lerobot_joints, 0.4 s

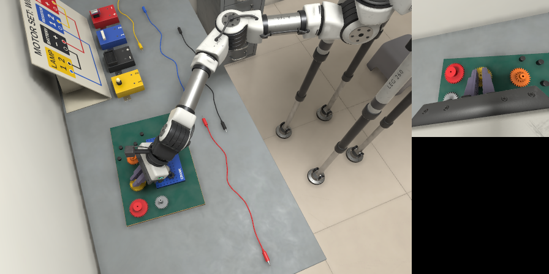R joints 32 87 -96 74 -125 57 56, 996 52 845, 65 -2 -76, -2 -100 1, 10. Torso joints 602. Base. Camera 938 431 1756, -19 -40 -89, -89 46 -2
{"j1.pos": 31.9, "j2.pos": 86.7, "j3.pos": -96.0, "j4.pos": 74.3, "j5.pos": -124.8, "j6.pos": 56.6, "j7.pos": 55.9, "grip.pos": 9, "t1.pos": 602.2, "forward.pos": 0.0, "left.pos": 0.0, "turn_left.pos": 0.0}

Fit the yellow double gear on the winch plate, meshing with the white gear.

{"j1.pos": 36.6, "j2.pos": 90.4, "j3.pos": -93.7, "j4.pos": 82.5, "j5.pos": -122.5, "j6.pos": 60.6, "j7.pos": 56.5, "grip.pos": 0, "t1.pos": 602.2, "forward.pos": 0.1, "left.pos": 0.0, "turn_left.pos": 0.0}
